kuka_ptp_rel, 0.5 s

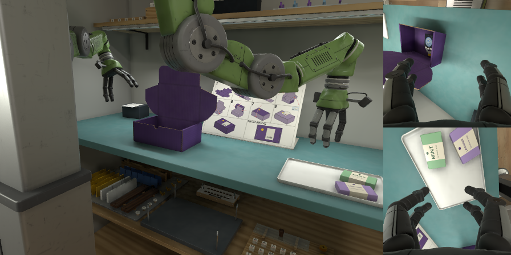R joints 34 14 45 51 57 -143 -137, 497 -478 119, -1 1 -100, -94 35 1, 69, tips 19 -42 146, 18 42 146, -18 42 146, -18 -42 146. L joints 33 9 78 14 96 -158 -35, 504 346 190, 0 -50 -87, -17 86 -49, 126, tips 18 74 147, 18 -73 146, -18 -74 146, -18 74 146. Torso joints 792. Base. Camera -310 -454 320, 85 46 -25, 48 -88 3

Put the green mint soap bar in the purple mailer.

R: PTP_REL {A1 7.29, A2 18.85, A3 -22.98, A4 -7.28, A5 -13.78, A6 20.28, A7 -26.68}
R: GRIP(69.3)
L: PTP_REL {A1 0.06, A2 0.00, A3 0.00, A4 -0.02, A5 0.03, A6 -0.03, A7 -0.04}
